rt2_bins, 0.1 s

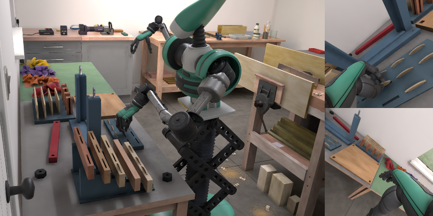R 137 -574 302, 0 0 -100, 100 0 0, 96, tips 15 -12 123, 21 106 124, 4 106 125, -13 107 122, -28 104 102. L 398 -12 49, 0 0 -100, -100 -2 0, 0, tips 16 -40 124, 27 -51 124, 7 -53 125, -10 -40 61, -21 -40 55. Base. Camera 794 1398 737, -36 -86 -36, -93 36 6

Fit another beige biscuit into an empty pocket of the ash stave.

0 128 128 128 128 128 128 0 128 128 128 128 128 128 128 128 128 128 128 128 128 128 128 131 138 138 128 127 128 255 128 128 128 128 127 129 128 128 128 128 128 127 128 128 128 128 128 128
